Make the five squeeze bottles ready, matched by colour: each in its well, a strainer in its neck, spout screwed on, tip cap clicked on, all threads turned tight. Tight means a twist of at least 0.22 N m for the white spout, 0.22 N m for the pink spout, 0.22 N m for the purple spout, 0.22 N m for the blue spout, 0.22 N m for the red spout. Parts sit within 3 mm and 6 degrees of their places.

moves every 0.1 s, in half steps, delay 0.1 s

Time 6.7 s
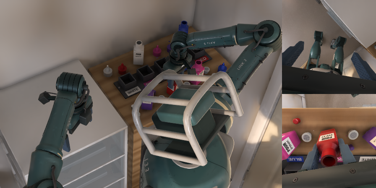C550 R540820530499600500430500429041e607737509 L460769434500600500544501590110e451727360

R500500500
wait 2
R500484500
R500462500500498500500
R500432503500488500500
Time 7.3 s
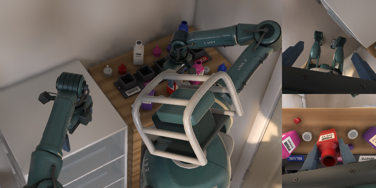C550 R540818530500600500430500429041e607737509 L460769434500600499544501590110e451727360

R504412507500474500500
R513408527499458499500
R525416549499446499500
R538444576499438499500
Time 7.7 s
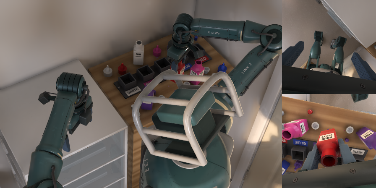C550 R542800534500600500448500414041e611737505 L460769434500600500544501590110e451727360

R548474597500436500500
R554492605500436500500
R554500608501436499500
R555510607503436497500
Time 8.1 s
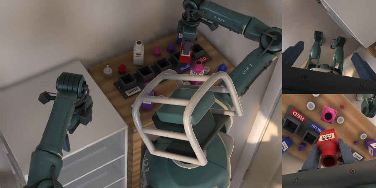C550 R552794554499600499492499400041e612744509 L460769434500600500544501590110e451727360

R555522607500436497500
R552542604500438497500
R548556594501442499500
R536552572501456499500
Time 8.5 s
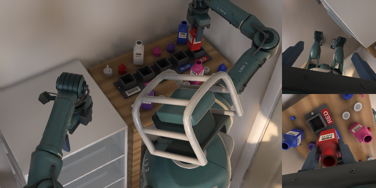C550 R562800576499600499537499407041e609752517 L460769434500600500544500590110e451727360

R523536548501472499500
R510518524501486499500
hold
hold
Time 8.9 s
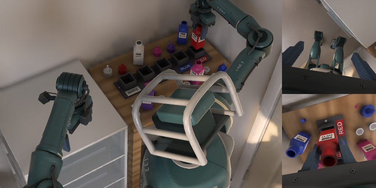C550 R566807585500600500553500415041e607757522 L460769434500600500544501590110e451727360

hold
R500508503501500501500
R500514503
R500522503500498503500
R500528500
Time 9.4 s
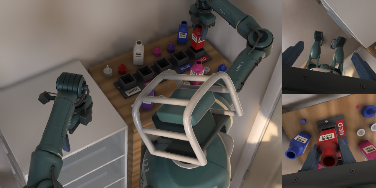C550 R566808585499600500553501415041e607757522 L460769434500600500544501590110e451727360

R500538500500500500500
R500540500
R500534500
R500526500
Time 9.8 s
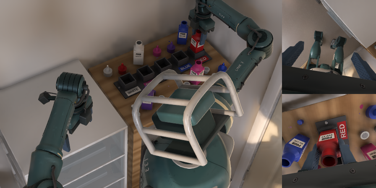C550 R566815586499600500553501415041e607758522 L460769434500600500544501590110e451727360

R500514500
hold
hold
R500500500500500500515
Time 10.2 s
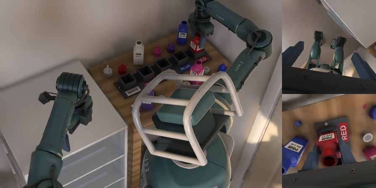C550 R566819586499600500553501415041e607758522 L460769434500600500544501590110e451727360

hold
hold
hold
R500496500
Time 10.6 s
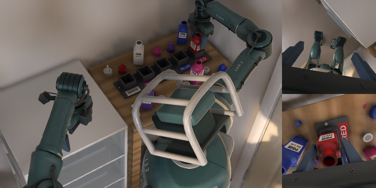C550 R566819586499600500553501415056e607758522 L460769434500600500544501590110e451727360

R500482500
R500462500500496497500
R499432501500482497500
R494414509499468499500
